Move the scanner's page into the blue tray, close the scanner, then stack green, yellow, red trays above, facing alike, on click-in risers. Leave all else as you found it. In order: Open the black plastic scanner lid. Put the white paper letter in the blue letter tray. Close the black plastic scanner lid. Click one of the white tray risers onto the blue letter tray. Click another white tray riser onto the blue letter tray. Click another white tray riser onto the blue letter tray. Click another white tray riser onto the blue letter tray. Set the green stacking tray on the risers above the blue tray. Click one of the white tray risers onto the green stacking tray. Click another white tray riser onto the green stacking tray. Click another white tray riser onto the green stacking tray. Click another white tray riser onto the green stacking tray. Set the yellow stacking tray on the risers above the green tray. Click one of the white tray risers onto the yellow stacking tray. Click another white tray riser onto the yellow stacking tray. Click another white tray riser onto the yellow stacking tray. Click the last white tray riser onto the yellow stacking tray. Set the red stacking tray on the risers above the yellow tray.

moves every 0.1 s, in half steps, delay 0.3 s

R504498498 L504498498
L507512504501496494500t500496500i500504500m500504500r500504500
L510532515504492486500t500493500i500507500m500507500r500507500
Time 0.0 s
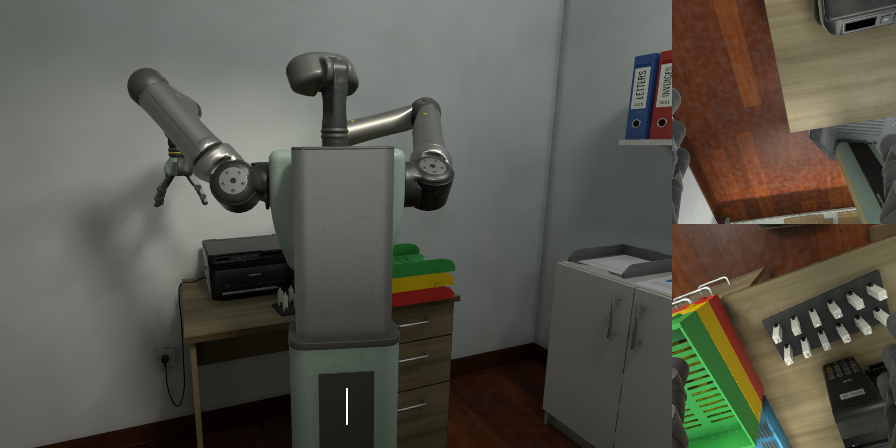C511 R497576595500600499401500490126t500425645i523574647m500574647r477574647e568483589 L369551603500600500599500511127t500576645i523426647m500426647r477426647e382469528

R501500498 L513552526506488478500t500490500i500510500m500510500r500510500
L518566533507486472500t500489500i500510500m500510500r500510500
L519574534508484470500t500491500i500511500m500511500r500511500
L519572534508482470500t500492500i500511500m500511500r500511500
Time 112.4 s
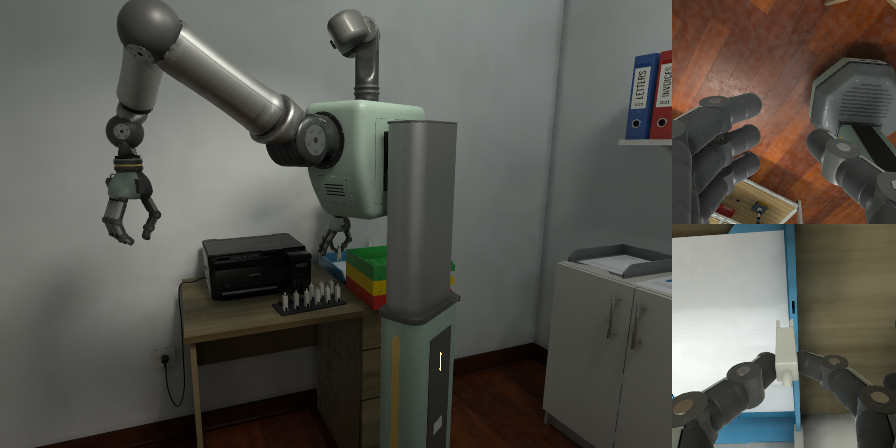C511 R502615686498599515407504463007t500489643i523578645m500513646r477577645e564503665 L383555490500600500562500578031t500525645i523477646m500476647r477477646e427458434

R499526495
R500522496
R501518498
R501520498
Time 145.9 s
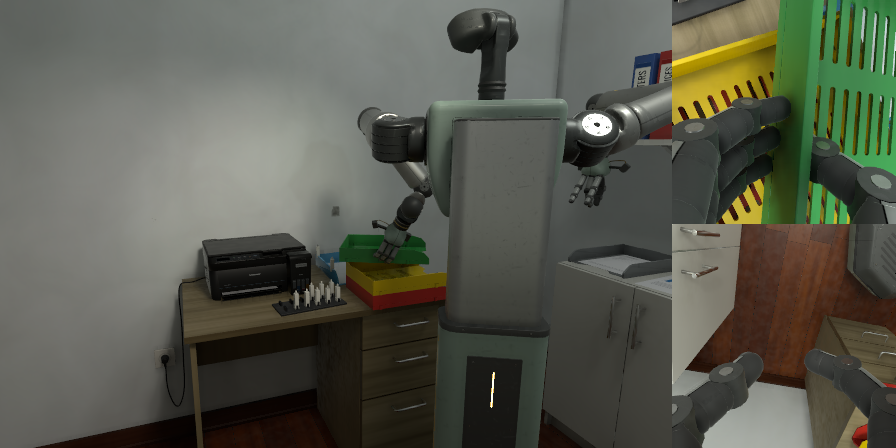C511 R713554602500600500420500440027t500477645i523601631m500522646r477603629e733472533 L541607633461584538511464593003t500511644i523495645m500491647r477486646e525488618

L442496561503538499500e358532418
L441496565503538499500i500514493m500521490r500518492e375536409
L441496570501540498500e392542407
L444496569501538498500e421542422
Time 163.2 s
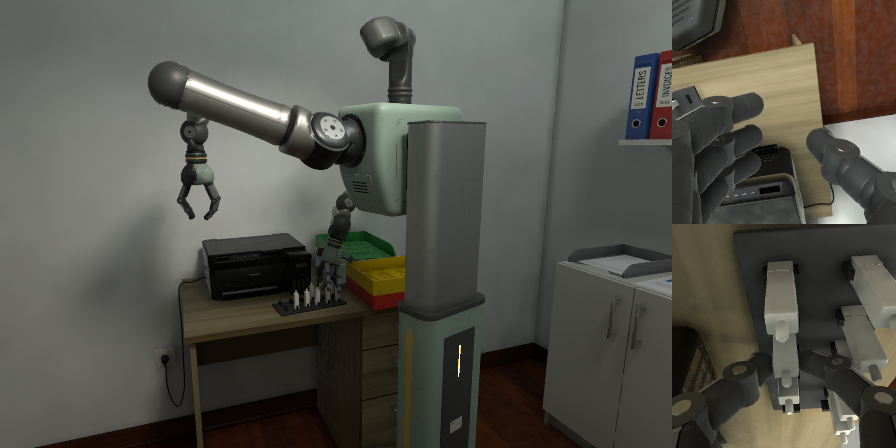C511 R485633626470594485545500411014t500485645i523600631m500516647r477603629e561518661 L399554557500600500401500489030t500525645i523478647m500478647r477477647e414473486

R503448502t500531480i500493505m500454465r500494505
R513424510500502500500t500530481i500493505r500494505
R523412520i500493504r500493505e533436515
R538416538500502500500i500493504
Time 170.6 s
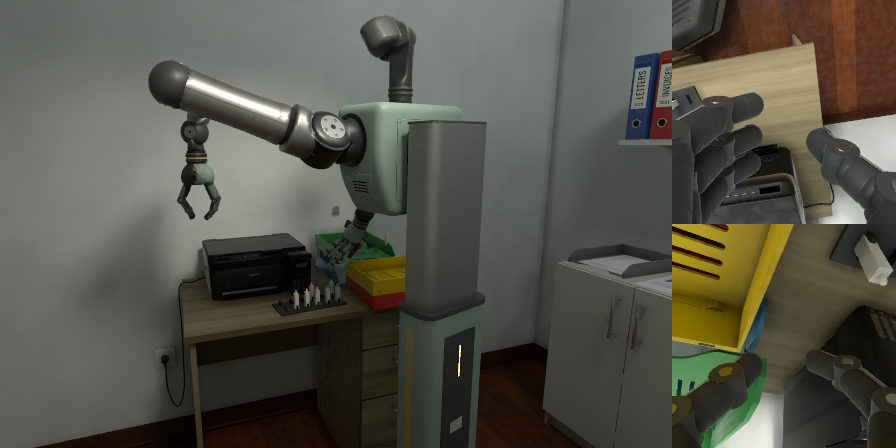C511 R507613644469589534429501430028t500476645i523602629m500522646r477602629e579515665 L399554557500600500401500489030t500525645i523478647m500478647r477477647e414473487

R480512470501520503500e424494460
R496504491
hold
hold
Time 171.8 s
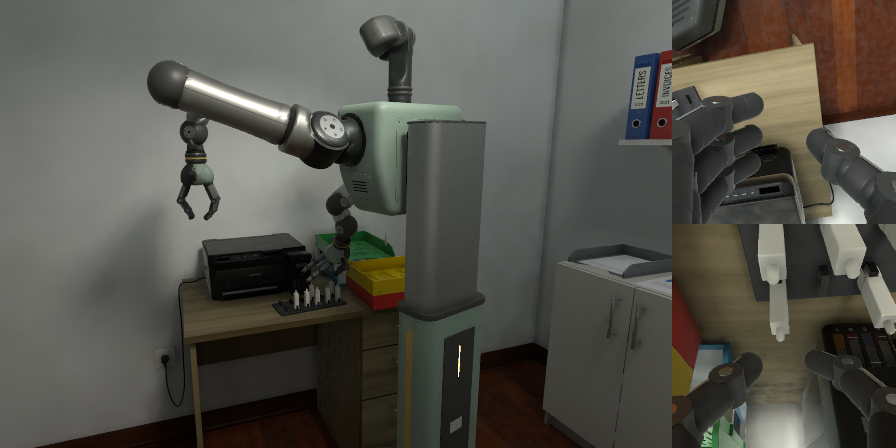C511 R495625629477586545411500455028t500476645i523602629m500522646r477603629e541523650 L399554557501600500401501489030t500525645i523478647m500478647r477477647e414472487

R503514499
hold
hold
hold
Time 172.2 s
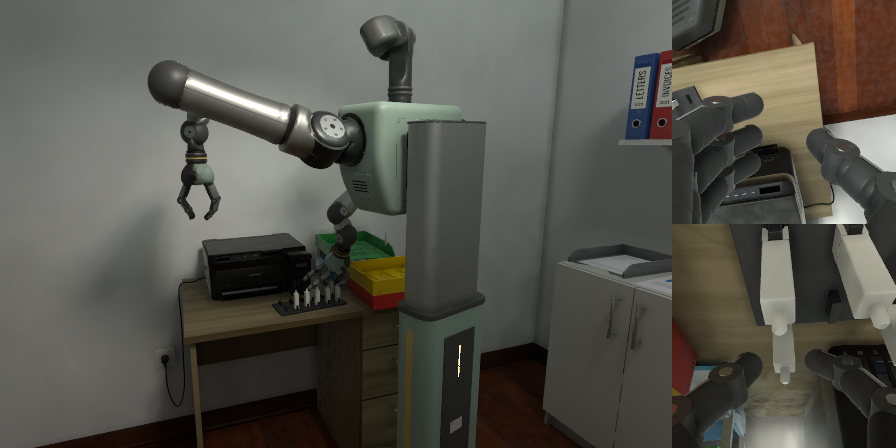C511 R495633630477587545411500454028t500476645i523602629m500522646r477603629e542528650 L399554557500600500401500489030t500525645i523478647m500478647r477477647e414472487

hold
hold
R503498499
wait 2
Rt500503500m500497500
Rt500505500m500496500
Rm500496500
Rt500504500m500496500
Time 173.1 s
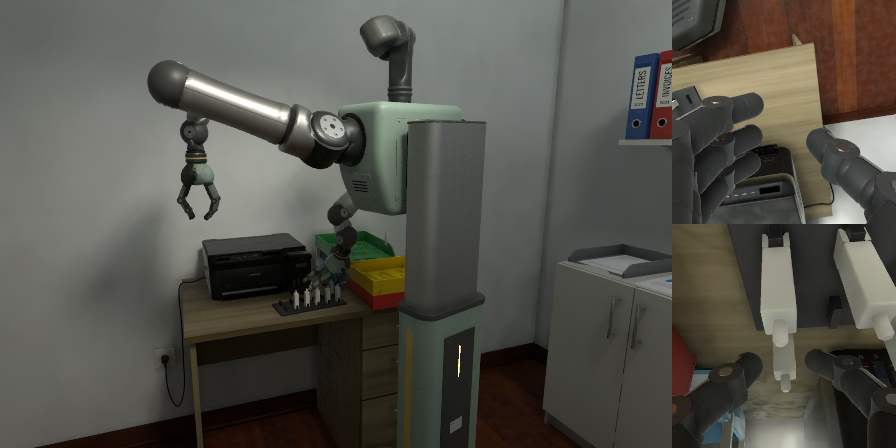C511 R495634630477587545411500454028t500476645i523602629m500522646r477603629e543528650 L399554557500600500401500489030t500525645i523478647m500478647r477477647e414472487

Rt500504500m500496500
Rt500504500m500496500
Rt500504500m500496500
Rt500504500m500496500
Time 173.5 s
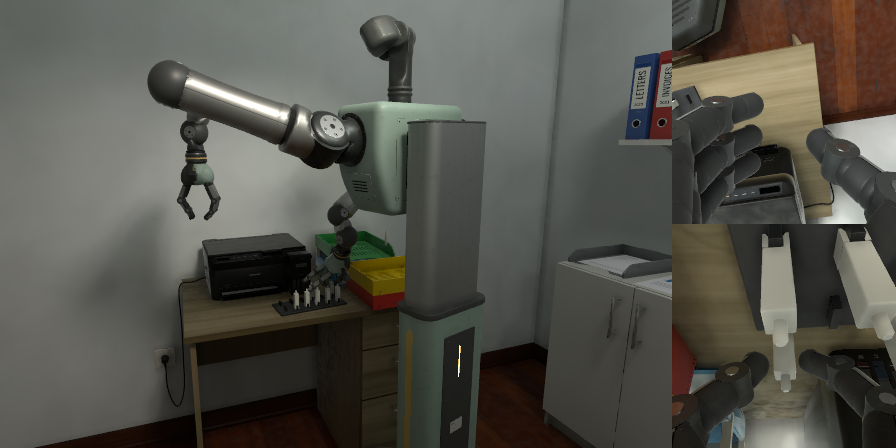C511 R495634630477587545411500454018t500481645i523602629m500517646r477603629e543528650 L399554557500600500401500489030t500525645i523478647m500478647r477477647e414472487

Rt500504500m500495500
Rt500506498m500490496r500499501
Rt500518491i500497502m500471484r500495504
Rt500529482i500494505m500457469r500494505
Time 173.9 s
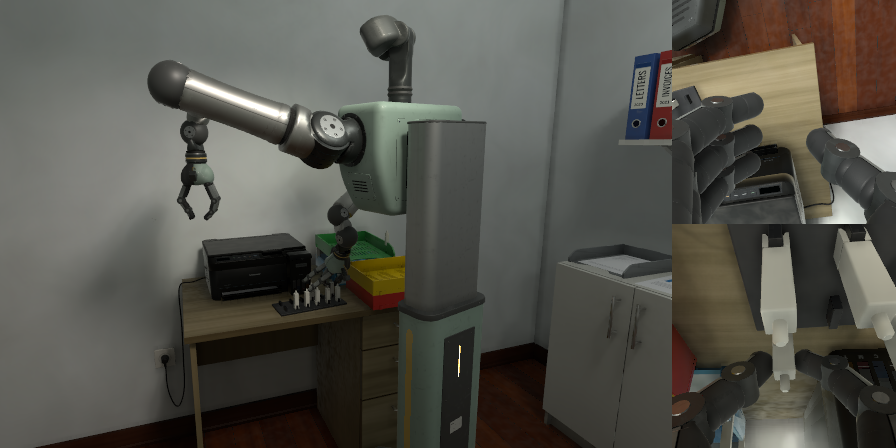C511 R495634630477587545411500454012t500485645i523602629m500514647r477603629e543528650 L399554557500600500401500489030t500525645i523478647m500478647r477477647e414472487

R503484499t500532480i500494505m500455465r500494505
R504460500t500532480i500494505m500455465r500494505
R502436513i500494505r500494505e503458515
R496420530500502500500i500493505r500493505e498424520
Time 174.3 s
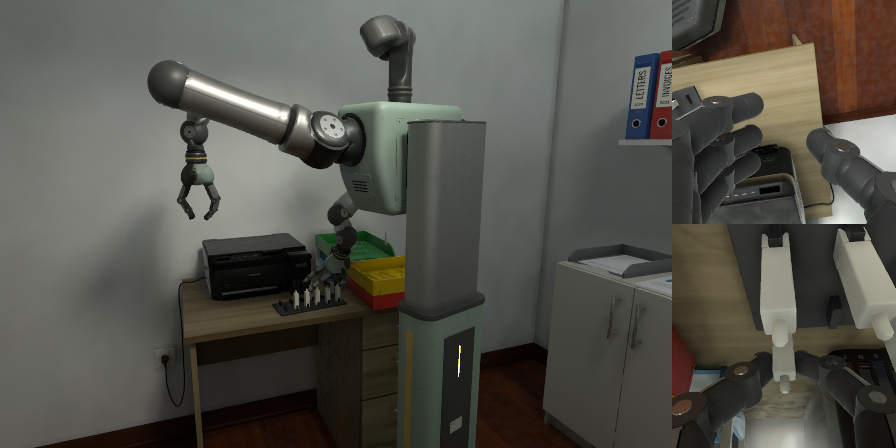C511 R495633630477587545411500454007t500487644i523599633m500512646r477598633e543528650 L399554557500600500401500489030t500525645i523478647m500478647r477477647e414472487

R494414545t500530481i500493505r500493504e504406521
R494412554500502500500i500496503r500494504e526418527
R491414564500504500500i500496502m500454464r500494504e545440531
R489422575i500499501r500493504e556454528
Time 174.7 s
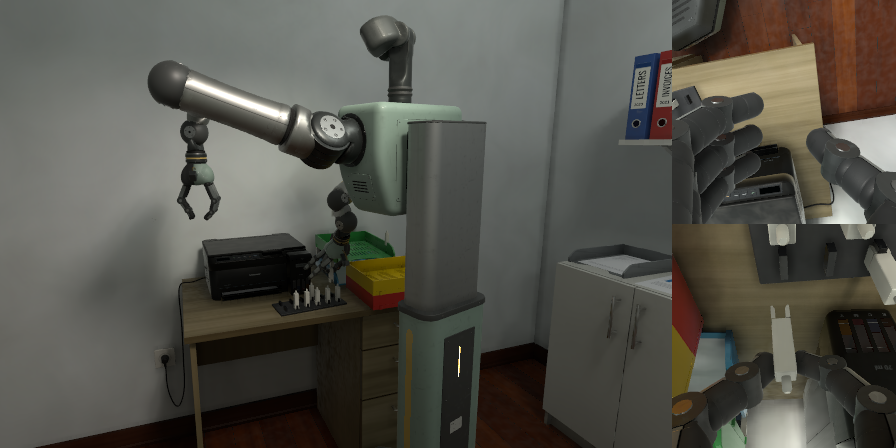C511 R494619634477587545411500455007t500488643i523591638m500512646r477591639e543518653 L399554557500600500401500489030t500525645i523478647m500478647r477477647e414473487

R487434587500504500500r500497502e552456526
R487452594500504500500i500498501
R485468598500504500500i500499500r500499500
R482478603502504501500r500501499
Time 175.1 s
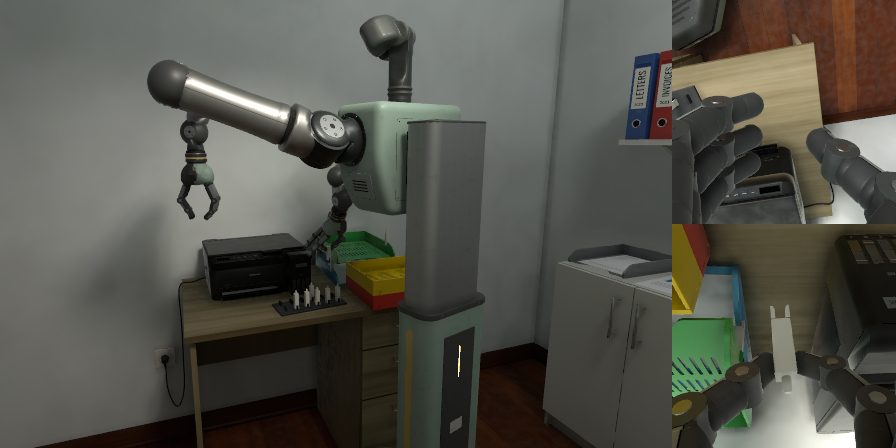C511 R491602649478587545410500457007t500488643i523588641m500512646r477583643e551504659 L399554557500600500401500489030t500525645i523478647m500478647r477477647e414472487

R482486603502504501500i500498501r500500499
R483488606502504501500i500495502r500498501e511494504
R484488607500504500500
R483488608500504500500i500496502r500496502
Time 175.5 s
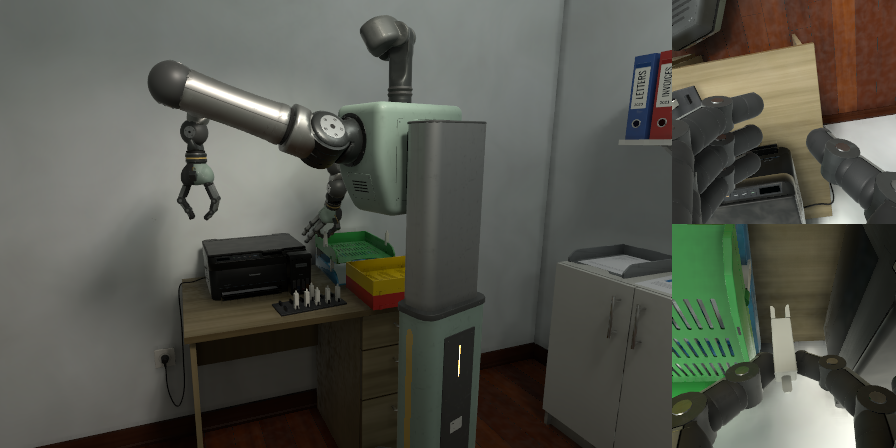C511 R488596668480587545409500459007t500488643i523586641m500512646r477582643e561499663 L399554557500600500401500489030t500525645i523478647m500478647r477477647e414473486

R484490604i500496502
R484490604502504501500
R484492599e467510493
R484496595501504503500e460510489
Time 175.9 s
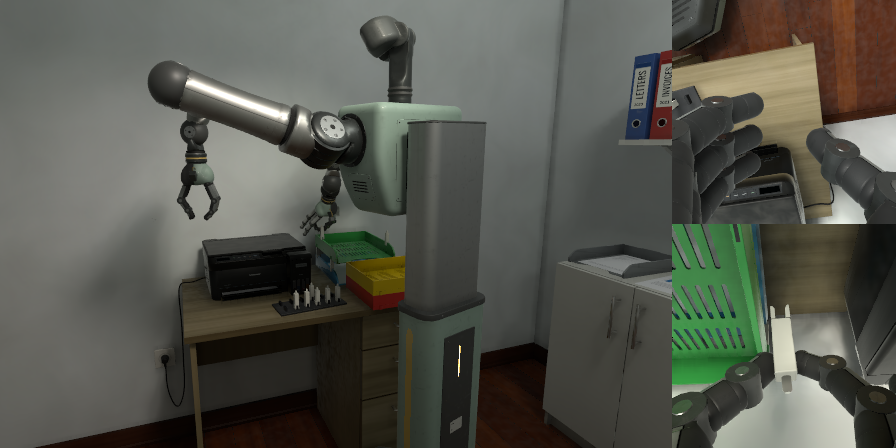C511 R484594691482587546407500462007t500488643i523581643m500512646r477581644e563498663 L399554557500600500401500489030t500525645i523478647m500478647r477477647e414473486

R486498589501504503500
R487500578
R489500570500502500500
R492502562500504500500
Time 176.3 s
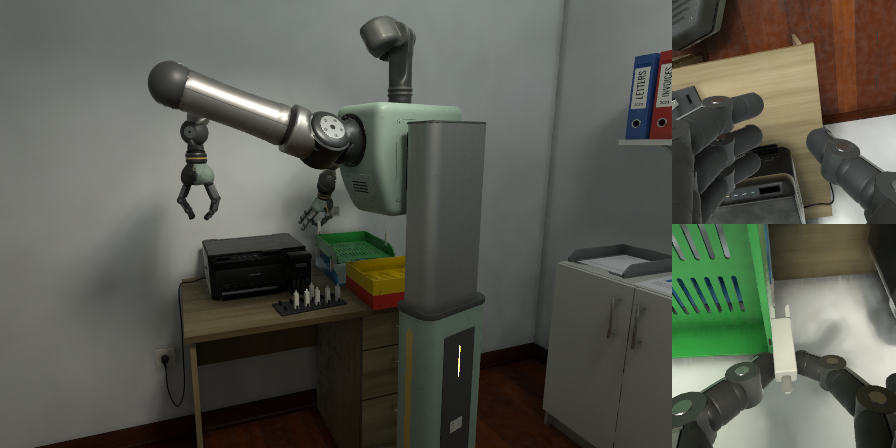C511 R479593716482587547406500465007t500488643i523578645m500512646r477579645e558500661 L399554557500600500401500489030t500525645i523478647m500478647r477477647e414473486

R494500545
R501498519
hold
R507498500502500501500
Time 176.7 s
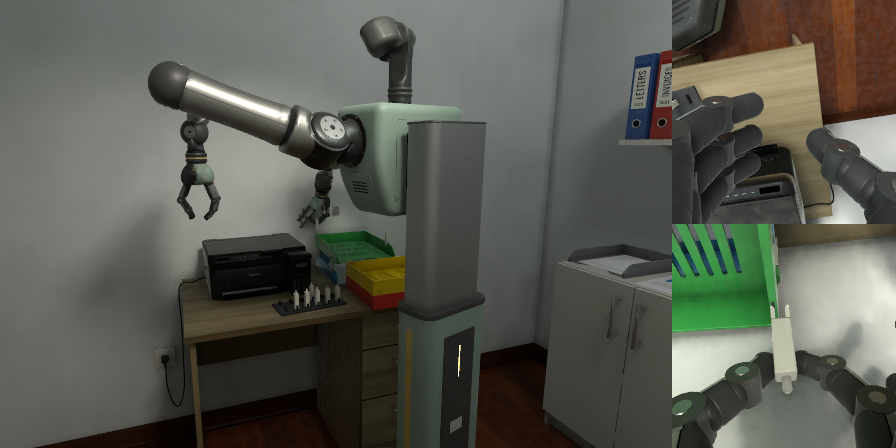C511 R476594731484587546406500467007t500488643i523578645m500512646r477579645e547505657 L399554557500600500401500489030t500525645i523478647m500478647r477477647e414473486

R505498499
hold
hold
hold
